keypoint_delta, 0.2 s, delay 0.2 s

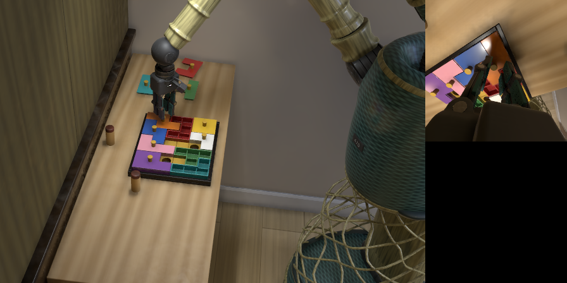R -77 1210 1551, 0 100 0, 78 0 62, 27. Camera 1291, 5 65 76, 100 -7 0

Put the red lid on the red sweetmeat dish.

R517495574492499514508499485
